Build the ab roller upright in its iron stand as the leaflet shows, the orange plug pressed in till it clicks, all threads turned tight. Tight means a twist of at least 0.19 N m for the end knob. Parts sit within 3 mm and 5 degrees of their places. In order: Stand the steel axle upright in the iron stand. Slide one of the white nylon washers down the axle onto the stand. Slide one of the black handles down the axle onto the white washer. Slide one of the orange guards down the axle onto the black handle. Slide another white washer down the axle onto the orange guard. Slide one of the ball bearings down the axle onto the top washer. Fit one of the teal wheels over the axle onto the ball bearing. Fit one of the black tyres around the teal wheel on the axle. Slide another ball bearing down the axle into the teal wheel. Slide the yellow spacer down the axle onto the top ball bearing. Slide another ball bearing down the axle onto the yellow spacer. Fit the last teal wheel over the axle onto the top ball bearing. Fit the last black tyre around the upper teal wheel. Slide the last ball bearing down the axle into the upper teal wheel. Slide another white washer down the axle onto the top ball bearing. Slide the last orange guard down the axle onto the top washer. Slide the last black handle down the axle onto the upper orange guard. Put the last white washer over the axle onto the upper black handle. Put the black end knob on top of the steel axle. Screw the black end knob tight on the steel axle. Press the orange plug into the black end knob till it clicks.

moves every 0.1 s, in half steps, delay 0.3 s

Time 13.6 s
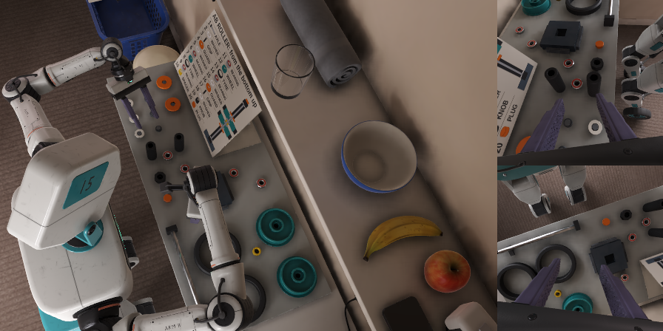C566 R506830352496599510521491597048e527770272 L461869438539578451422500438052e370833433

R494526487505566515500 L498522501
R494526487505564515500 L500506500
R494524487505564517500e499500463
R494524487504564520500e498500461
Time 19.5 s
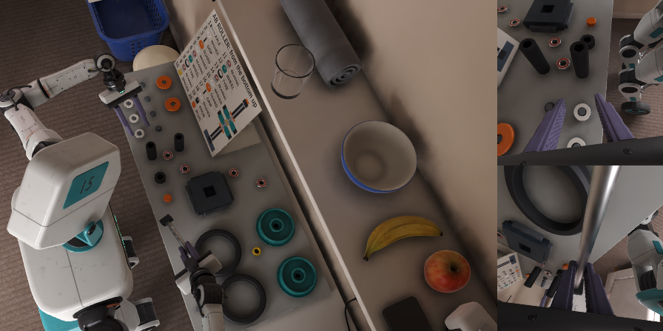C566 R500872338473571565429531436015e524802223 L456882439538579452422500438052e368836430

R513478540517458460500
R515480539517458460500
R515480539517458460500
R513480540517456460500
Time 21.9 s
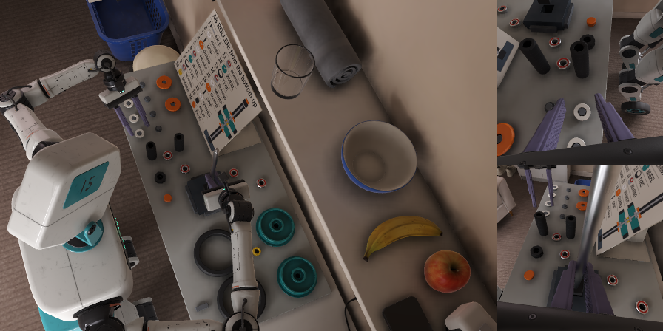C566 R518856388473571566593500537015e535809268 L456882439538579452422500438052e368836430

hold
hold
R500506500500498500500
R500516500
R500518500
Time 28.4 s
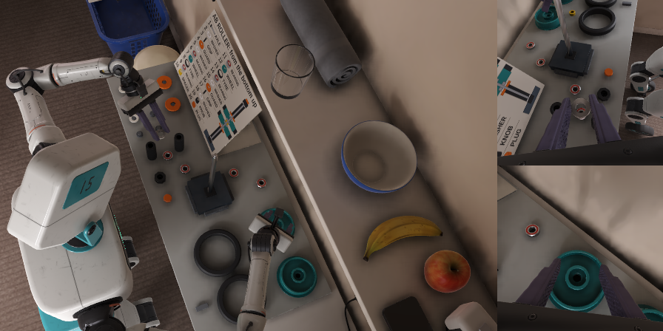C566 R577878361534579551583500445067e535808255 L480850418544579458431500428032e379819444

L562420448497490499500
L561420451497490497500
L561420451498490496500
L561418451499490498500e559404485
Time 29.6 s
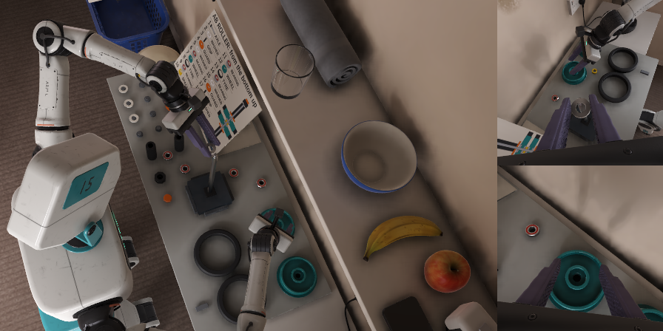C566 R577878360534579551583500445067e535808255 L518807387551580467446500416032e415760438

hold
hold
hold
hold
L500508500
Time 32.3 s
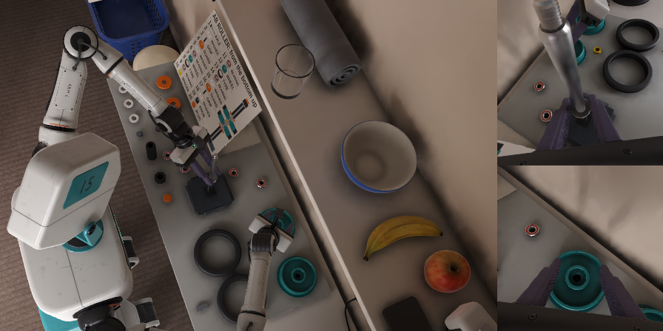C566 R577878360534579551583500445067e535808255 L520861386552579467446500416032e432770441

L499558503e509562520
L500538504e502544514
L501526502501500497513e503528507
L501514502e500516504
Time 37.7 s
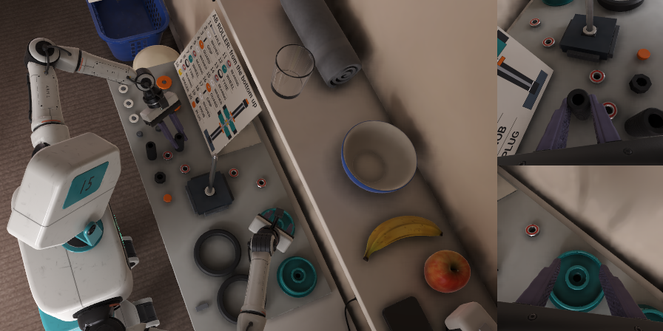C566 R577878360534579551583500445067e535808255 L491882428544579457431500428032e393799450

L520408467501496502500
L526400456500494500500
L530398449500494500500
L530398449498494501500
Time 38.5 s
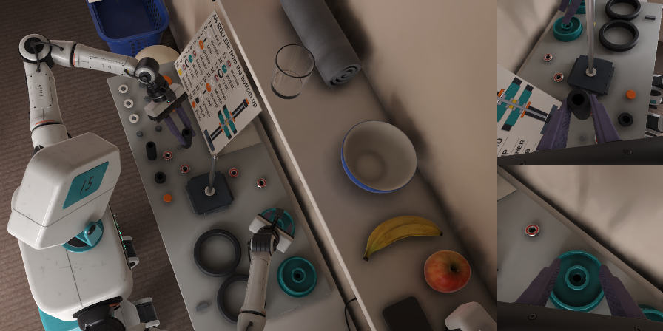C566 R577878361534579551583500445067e535808255 L500845414547579461436500423032e394786448

L531398451499494498500
L530398449498494501500e530432469
L530398449497492499500e531438466
L531402451499492498500
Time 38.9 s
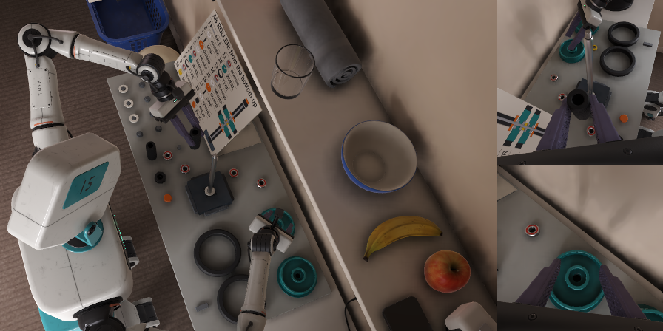C566 R577878361534579551583500445067e535808255 L507820402549579464441500420032e401769443

L530416454
L531440458500496500500
L532476468
L528502479
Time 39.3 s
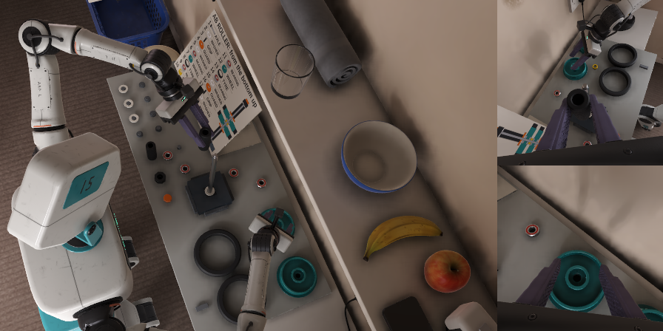C566 R577878360534579551583500445067e535808255 L514799391551579466445500417032e408755434

L515508489
L505504498499500498500
L500500500
hold
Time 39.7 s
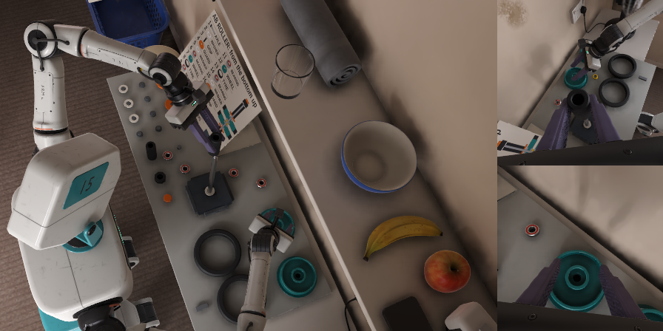C566 R577878360534579551583500445067e535808255 L519797386551579467446500416032e413750430

L500502500
L500510500
L500520500
L500526500
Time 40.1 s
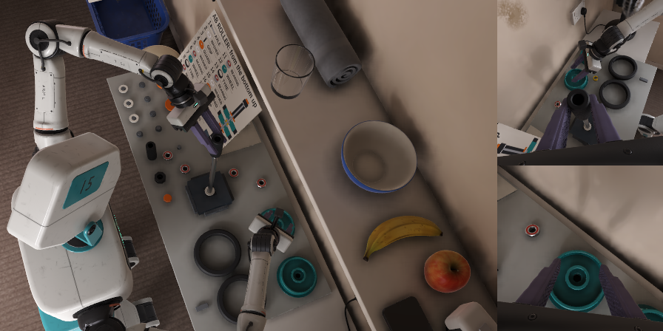C566 R577878361534579551583500445067e535808255 L520797386552579467446500416032e413750430

L500532500
L500538500
L498548501
L501570502
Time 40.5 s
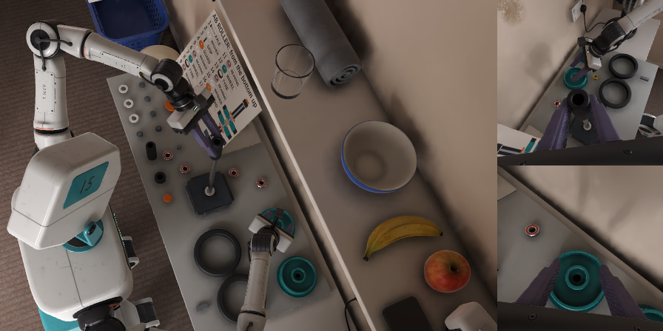C566 R577878360534579551583500445067e535808255 L520804386552579467446500416032e413751431

L501592502
L500602500
L498602501
L498604501
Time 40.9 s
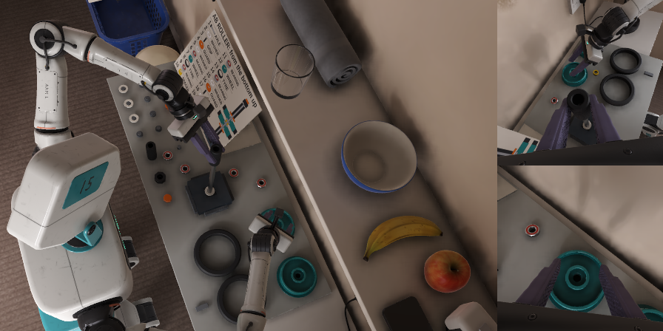C566 R577878360534579551583500445067e535808255 L520821386552579467446500416032e415754434

L500604500
L500604500
L498604501e553516501
L498602501e555524502
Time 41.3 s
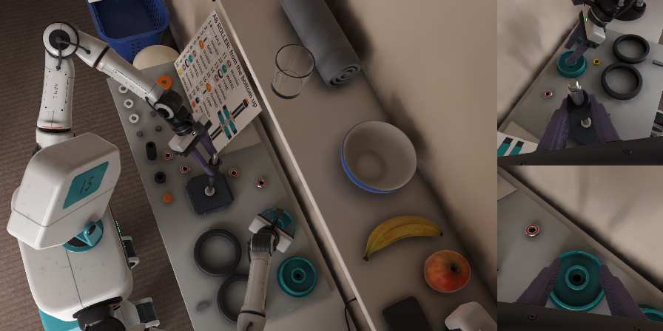C566 R577878360534579551583500445067e535808255 L520841386552579467446500416032e422757435

L500596500e563516489
L500568500e556500479
L498538501e538494481
L497526497e516512502
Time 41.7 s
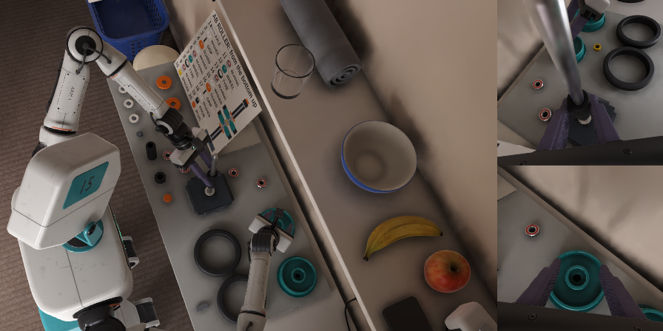C566 R576878361534579551583500445067e535809255 L520864386552579466446500416032e435761434

L498526501e502536523
R500500500 L501526502e494548536
L501524502500498500513e495542528
L500514500e499522513
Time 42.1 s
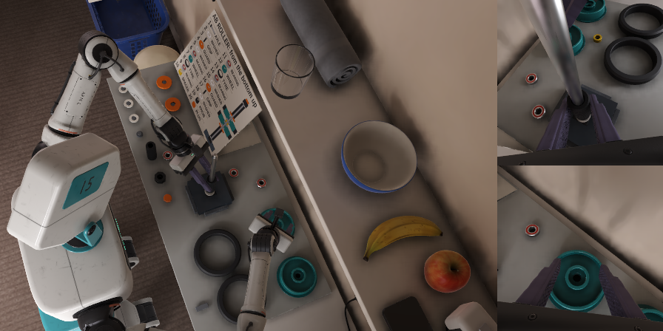C566 R577878360534579551583500445067e535808255 L520871386552579467446500416032e440763435

L500504500500500500500e498508505
hold
hold
hold
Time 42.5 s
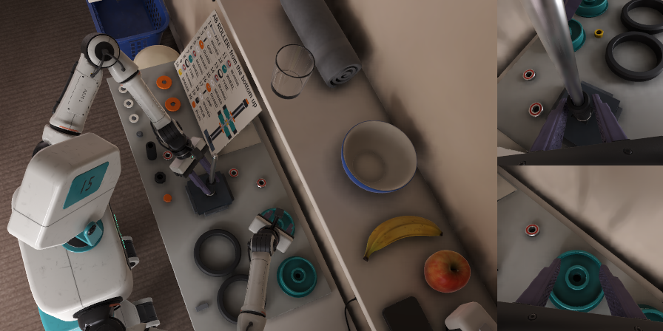C566 R577878360534579551583500445067e535808255 L520874386552579467446500416045e439769438

L490488507e487488499
L480472513e466478502
L468456525e424498525
L456450539500500500531e388528543
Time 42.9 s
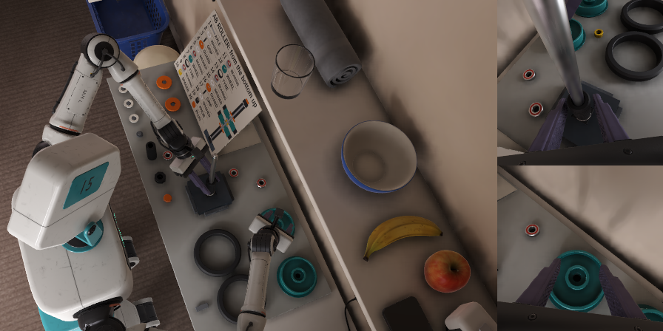C566 R577878360534579551583500445067e535808255 L518872387552579467446500416045e438768438

L452462561500500500500e374556547
L455484581500498500500
L461504598
L463516608501496502500
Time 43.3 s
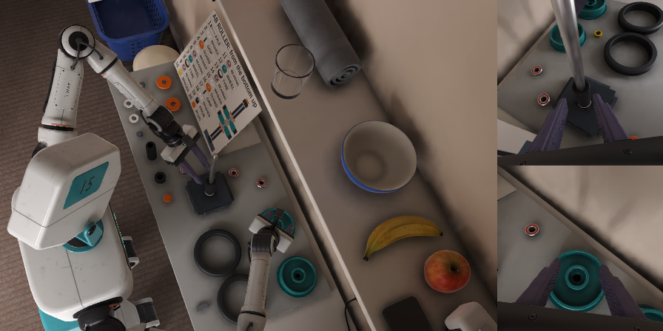C566 R576878360534579551583500445067e535808255 L509863398553579467447501415049e416773446

L464520610
L464520610501496502500
L464522612
L464522612501496502500e461590487
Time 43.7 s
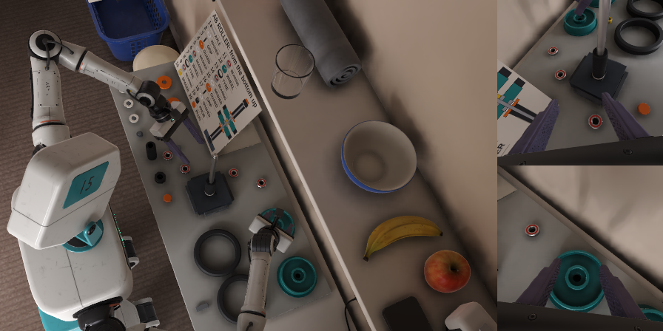C566 R577878360534579551583500445067e535808255 L502866418553578468448500414076e394794449

L463522613e475562487
L461522614502494504500
L463522615
L466522611503496501500
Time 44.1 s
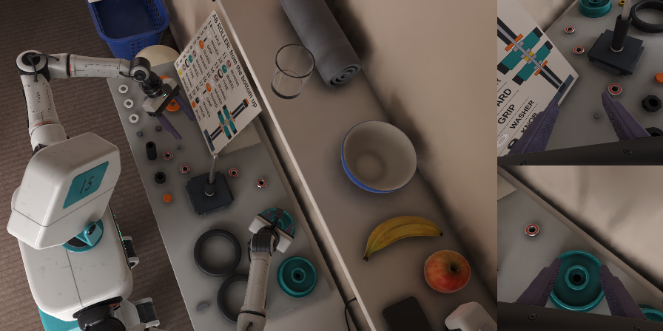C566 R577878360534579551583500445067e535808255 L494870441554578468450500414076e384813447

L470524594503496501500
L474528575e521448513
L482530554
L492534532503496501500
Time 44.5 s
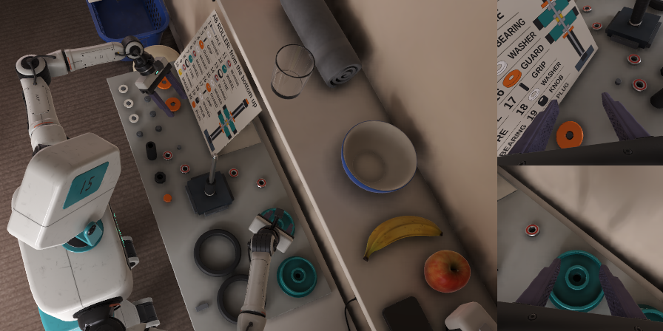C566 R577878360534579551583500445067e535808255 L486874463554578470452500412076e385813447

L498528514
L500514504
hold
hold
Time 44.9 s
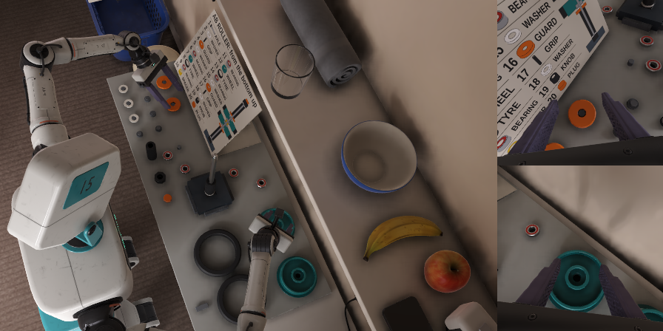C566 R577878360534579551583500445067e535808255 L484881471554579471453500412076e390801449

hold
L500510500
L500522500
L502534499
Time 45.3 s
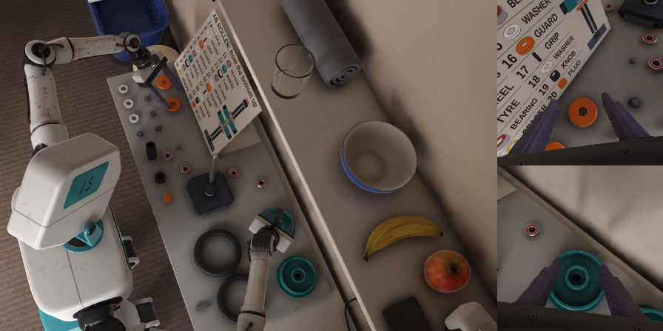C566 R577878360534579551583500445067e535808255 L484881471555579472454500411076e391800449

L502542499
L500534500
L500522500500500500460
L500510500500500500460
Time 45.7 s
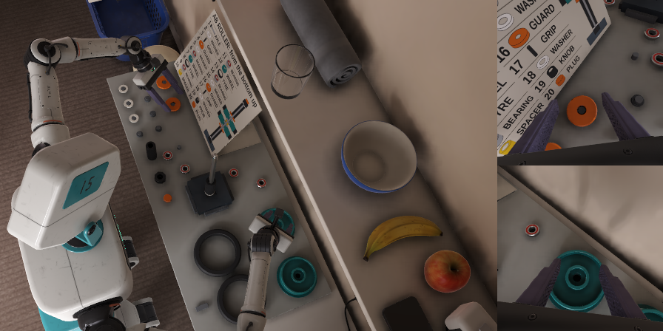C566 R577878360534579551583500445067e535808255 L484889471554579471453500412076e395799450

L500504500500500500460
hold
hold
L500500500500500500460
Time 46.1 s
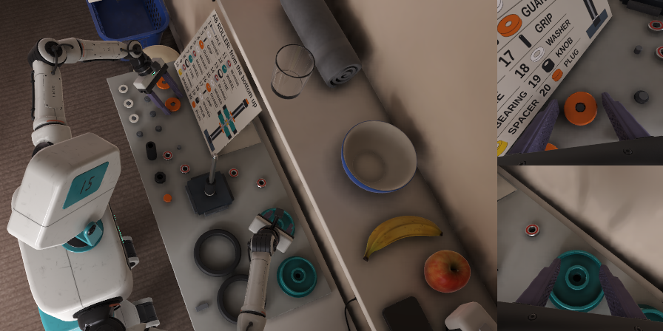C566 R577878360534579551583500445067e535808255 L484891471554579471453500412076e397799451

L500500500500500500490
L500500500500500500490
L500500500500500500490
hold
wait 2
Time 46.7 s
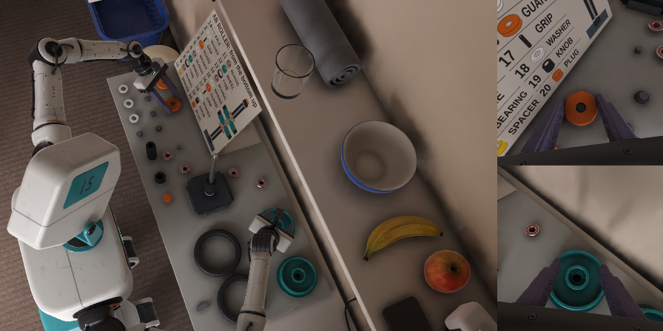C566 R577878360534579551583500445067e535808255 L484891471555579471453500411056e397799451

hold
L500484500
L499464498
L504442485e454524490
L510428469
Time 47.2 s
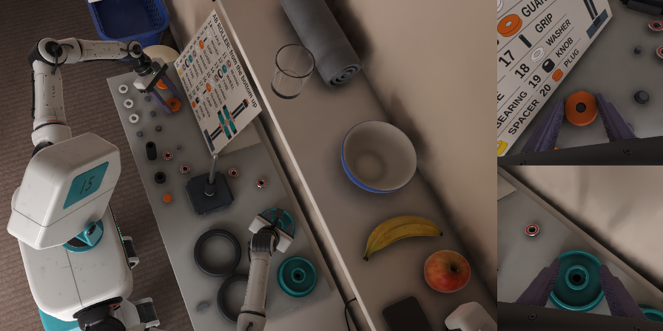C566 R577878360534579551583500445067e535808255 L484889471555579472454500411056e396799450

L518418448e450574485
L525416434e473550488
L523418429e489522494
L528414424500502500500e500502500
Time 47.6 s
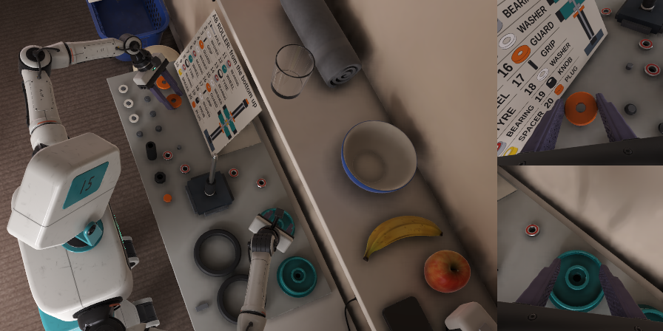C566 R576878360534579551583500445067e535808255 L487873463555579472454500411056e385810447

L527416422
L528418420497504499500
L530418419
L530420419
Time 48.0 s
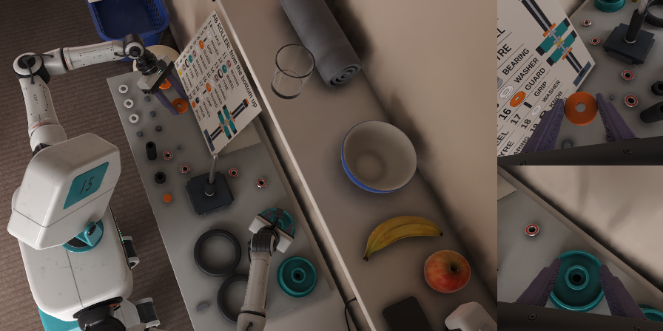C566 R577878360534579551583500445067e535809255 L492856448554579472453501412056e384811447

L530420419500504500500
L530422419
L531424418497504499500
L532424416
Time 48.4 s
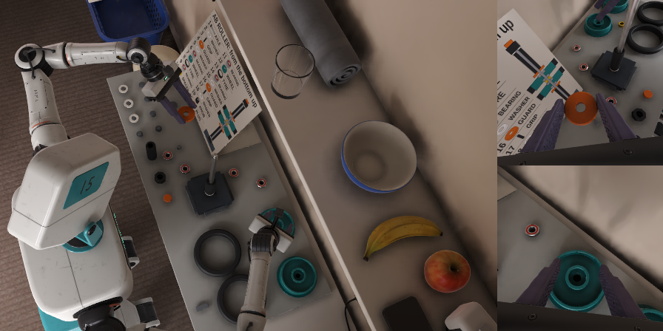C566 R577878360534579551583500445067e535809255 L500836428553579471451501413056e389799449

L534426415499504498500
L534430415
L535430412497504499500
L535432412497504499500
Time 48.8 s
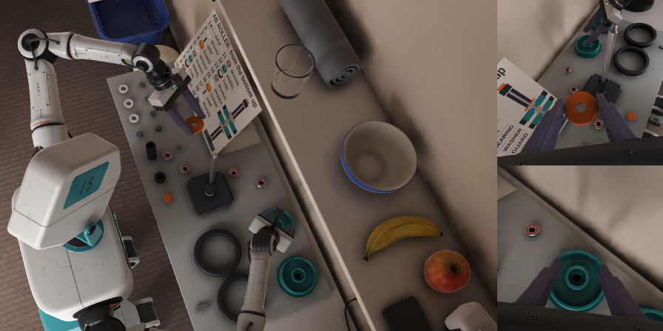C566 R577878360534579551583500445067e535809255 L506822412553579469449500414056e398780447

L537446420499504498500e551438471
L537462431499504498500e550454474
L533488452e544478485
L527508473e532494494
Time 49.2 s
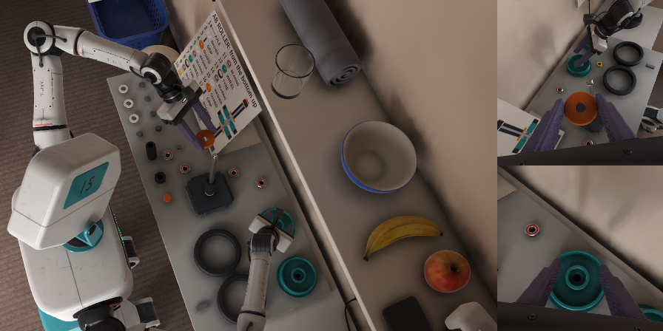C566 R577878360534579551583500445067e535808255 L514808393552579468447500415056e409762440

L515510489
hold
hold
hold
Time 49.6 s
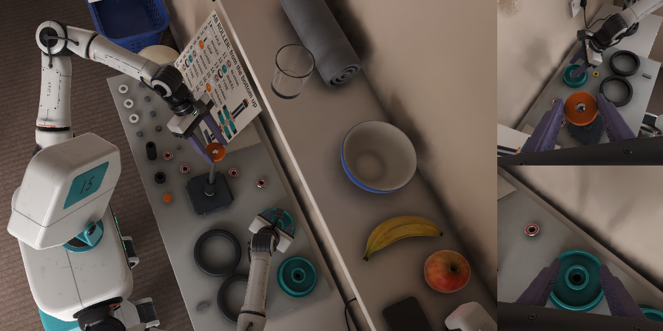C566 R577878360534579551583500445067e535808255 L520808386552579467446500416056e416759437

L500510500
L502522499
L502528499
L500532500
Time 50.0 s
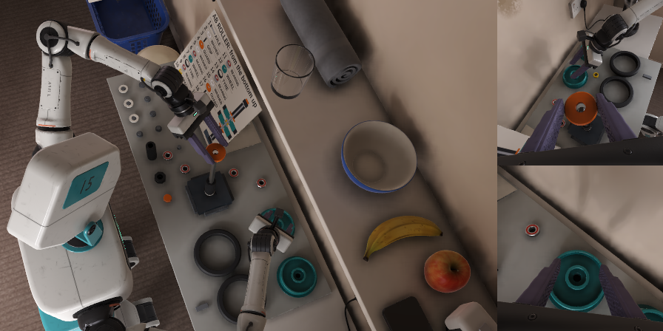C566 R577878360534579551583500445067e535808255 L520808386552579467446500416056e416759438

L498538501
L498548501
L501572502
L500594500
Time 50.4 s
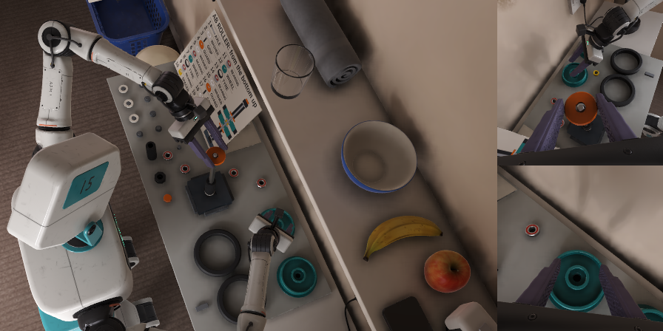C566 R577878360534579551583500445067e535808255 L520816386552579467446500416056e416761439

L500604500e522520510
L500604500e527520508
L500604500e534514502
L500600500e539510498
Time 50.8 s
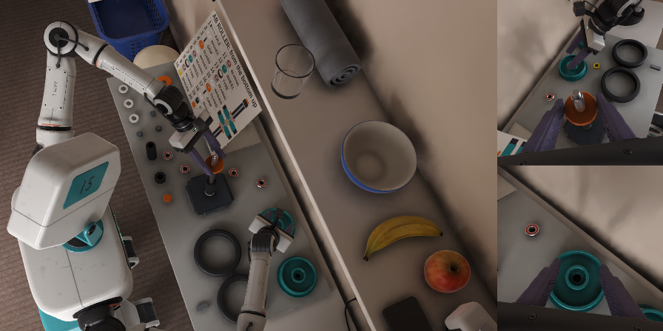C566 R577878360534579551583500445067e535808255 L520835386552579467446500416056e420764441

L498580501
L498558501
L500540500
L500528500500500500513
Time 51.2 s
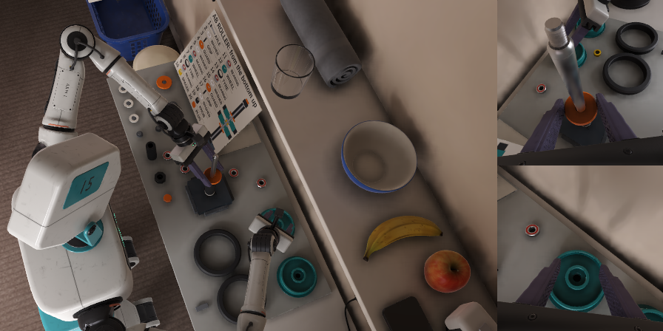C566 R577878360534579551583500445067e535809255 L520856386552579466446500416056e427767441

L498514501
L500504500
hold
hold
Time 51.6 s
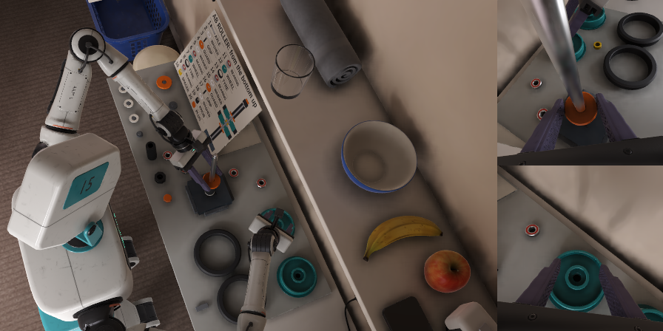C566 R577878360534579551583500445067e535808255 L520862386552579466446500416056e431767440

hold
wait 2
L492488506
L482474514
L469458523500500500500
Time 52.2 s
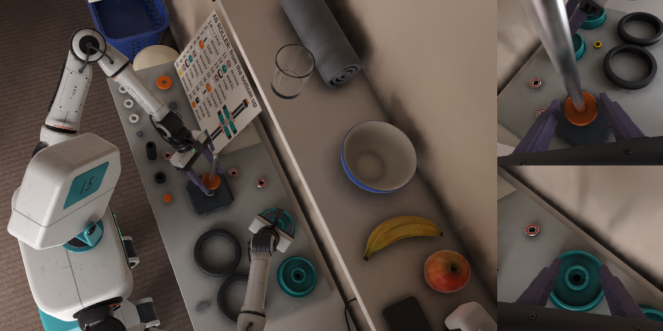C566 R577878360534579551583500445067e535808255 L520862386552579467446500416069e432767439

L455450531500500500483
L442464546500504500500
L433484561500508500500
L427506572500510500500
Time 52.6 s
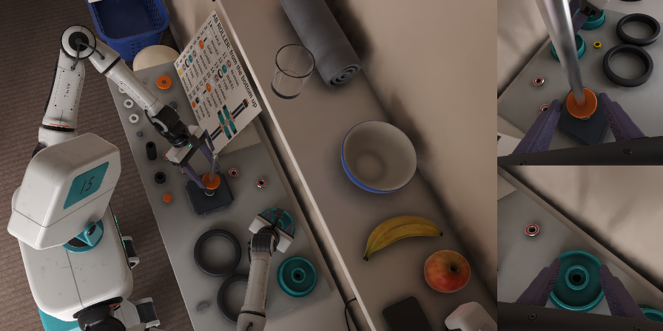C566 R577878360534579551583500445067e535809255 L515855390552579467446500416069e417770444

L426520575500510500500
L433526567498510501500
L441526559499510503500e442666478
L438526563501510502500e460632463
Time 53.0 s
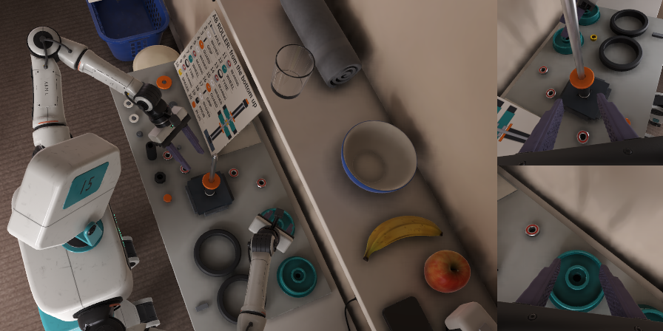C566 R577878360534579551583500445067e535809255 L498853405551577463441501419052e391796449

L429530571501510502500e461600456
L424532575501510502500
L423532578502512504500
L423534578502512504500
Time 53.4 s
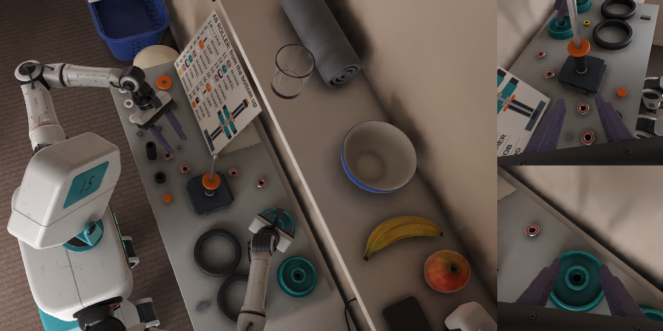C566 R577878360534579551583500445067e535808255 L486858417549577459435500424052e379828441

L423536578502510504500
L423536578503510503500
L425538577504512505500
L430546573502512505500
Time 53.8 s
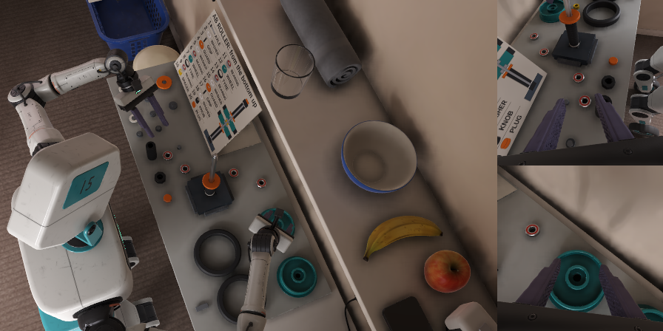C566 R577878360534579551583500445067e535808255 L470865433546577455429500429052e374838434

L439554564502512505500
L456556548503508503500
L476548526503504503500
L491534509
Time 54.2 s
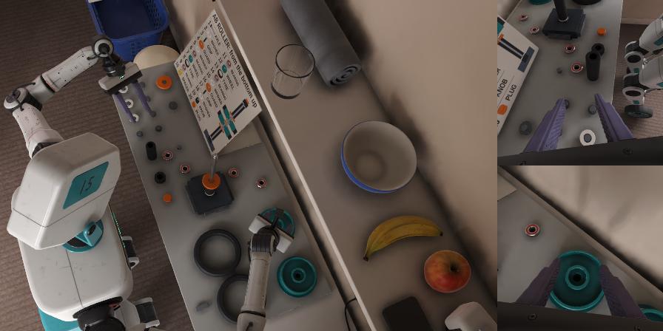C566 R577878360534579551583500445067e535808255 L454873449541578452423500436052e373838433

hold
hold
hold
L501510502
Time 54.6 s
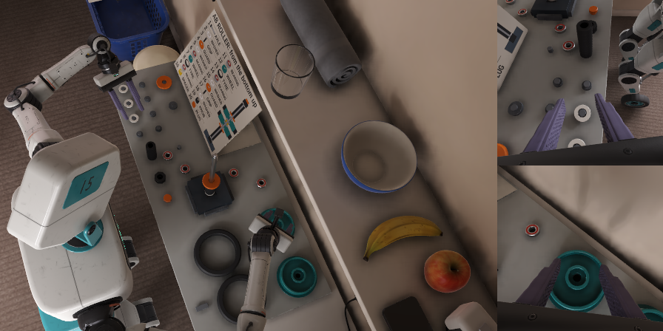C566 R577878360534579551583500445067e535808255 L450882454538579451421500438052e373838432

L501522502
L500532500
L500536500
L500530500
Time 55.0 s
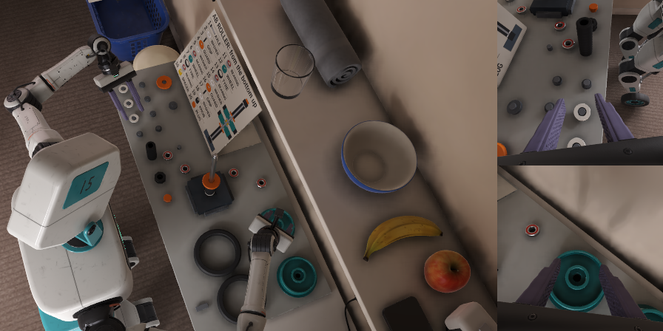C566 R577878360534579551583500445067e535808255 L450885454538579452421500438052e373839432

L500520500500500500460
L500512500500500500460
L500504500500500500460
L500502500500500500460
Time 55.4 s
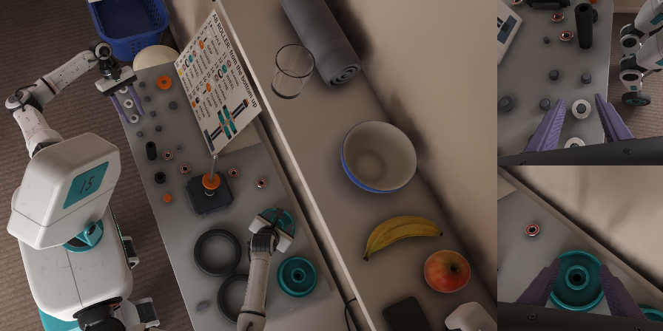C566 R577878360534579551583500445067e535808255 L450890454538579452421500438052e373840432

L500500500500500500490
L500500500500500500490
L500500500500500500490
hold
